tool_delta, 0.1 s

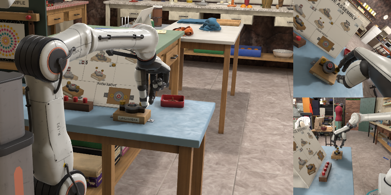R 10 454 1488, 2 100 6, 26 -6 96, 23, tips 22 45 176, 34 92 179, 9 87 178, -14 57 94, -30 56 84. Base. Camera 1334, 1 29 96, 100 -3 0

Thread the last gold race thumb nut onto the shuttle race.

R495511503501500500498t500500500i499494499m500500500r500500500l500500500 B500500500
